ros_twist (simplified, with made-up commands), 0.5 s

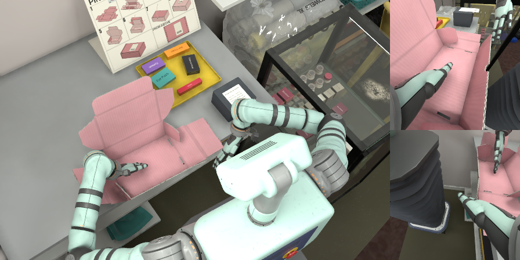R 274 -180 906, -56 -26 -79, 24 86 -45, 24, tips 46 87 62, 22 120 82, 3 129 86. L 371 158 885, -63 -17 -76, -65 65 39, 24, tips 47 -87 63, 23 -119 83, 8 -128 87. Base. Camera -184 380 2340, 39 -30 -87, -50 -86 7

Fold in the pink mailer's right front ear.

right_twist: {linear: {x: 0.141, y: 0.076, z: 0.047}, angular: {x: 0.00, y: 0.00, z: 0.00}}
right_gripper: {position: 0.024}
right_thumb: {thumb_x: 0.000, thumb_y: 0.000, thumb_z: 0.000}
right_index: {index_x: 0.000, index_y: 0.000, index_z: 0.000}
right_middle: {middle_x: 0.000, middle_y: 0.000, middle_z: 0.000}
left_twist: {linear: {x: 0.001, y: 0.001, z: -0.001}, angular: {x: 0.00, y: 0.00, z: 0.00}}
left_gripper: {position: 0.008}
left_thumb: {thumb_x: 0.000, thumb_y: 0.000, thumb_z: 0.000}
left_index: {index_x: 0.000, index_y: 0.000, index_z: 0.000}
left_middle: {middle_x: -0.002, middle_y: -0.003, middle_z: -0.003}
cmd_vel: {linear: {x: 0.000, y: 0.000}, angular: {z: 0.000}}
